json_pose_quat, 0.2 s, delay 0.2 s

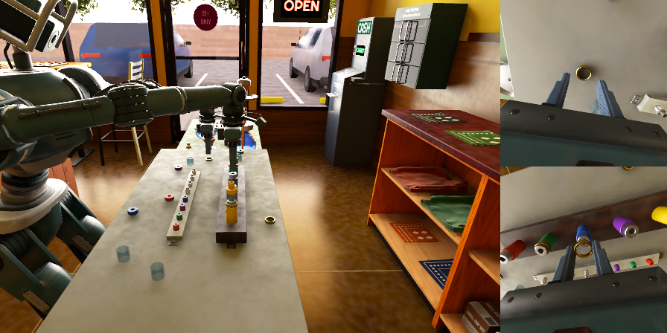R 567 32 138, 0 0 -100, 0 -100 0, 29. L 454 385 51, 0 0 -100, 1 -100 0, 45. Base. Camera 591 -853 506, 3 92 -40, 100 -3 2
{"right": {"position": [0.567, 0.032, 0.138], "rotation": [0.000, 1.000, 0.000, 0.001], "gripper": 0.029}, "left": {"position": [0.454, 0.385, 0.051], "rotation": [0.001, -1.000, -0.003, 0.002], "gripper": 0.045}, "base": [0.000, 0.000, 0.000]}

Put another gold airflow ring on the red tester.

{"right": {"position": [0.567, 0.032, 0.116], "rotation": [0.000, 1.000, 0.000, 0.000], "gripper": 0.020}, "left": {"position": [0.454, 0.385, 0.020]}}
